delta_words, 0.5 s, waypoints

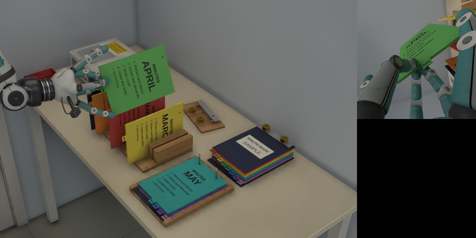R -202 713 1217, 86 12 49, -50 35 79, 1, tips 0 -8 145, 92 -30 144, 6 6 146, -5 7 147, -92 -30 144. Base. Camera 1756, 0 57 82, 100 -1 0

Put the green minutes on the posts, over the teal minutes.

R right 49 down 14 near 63 tipnear 19 cw 1 tipright 11 open 18t500526480i497501502m484480482r515480481l500500500 B500500500
